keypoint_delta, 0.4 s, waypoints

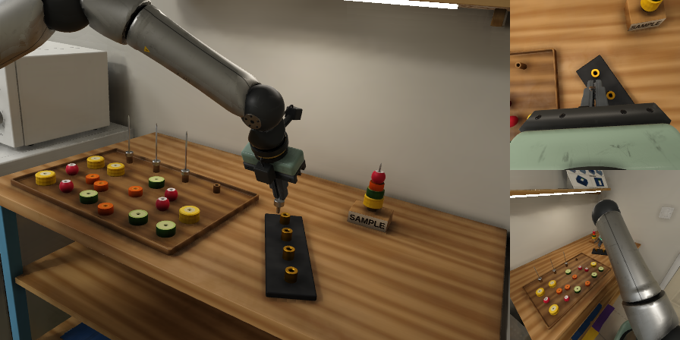R 83 357 813, 26 87 43, 86 0 -52, 3. Base. Camera 454, 3 36 93, 100 -8 0

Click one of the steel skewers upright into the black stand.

R515507526503500498496500503 B500499500
